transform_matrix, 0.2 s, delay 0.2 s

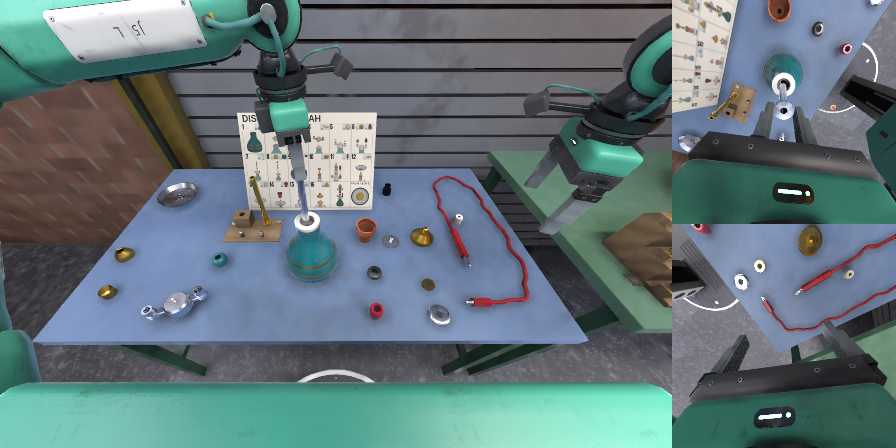R 419 -356 280, 0 0 -100, 94 -34 0, 110. L 481 67 309, 0 -4 -100, -97 -25 1, 29. Base. Head 0 48. Camera 133 -1 544, 67 0 -75, 0 -100 0
right matrix: 0.345 0.939 0.002 0.419 0.939 -0.345 0.005 -0.356 0.005 0.000 -1.000 0.280; gripper: 0.110
left matrix: 0.252 -0.968 -0.004 0.481 -0.967 -0.252 -0.037 0.067 0.035 0.013 -0.999 0.309; gripper: 0.029
base: 0.000 0.000 0.000
head: 0.000 0.838

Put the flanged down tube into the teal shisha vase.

right matrix: 0.345 0.939 0.001 0.419 0.939 -0.345 0.004 -0.356 0.004 0.000 -1.000 0.280
left matrix: 0.253 -0.967 -0.005 0.480 -0.967 -0.253 -0.039 0.067 0.037 0.015 -0.999 0.280; gripper: 0.019
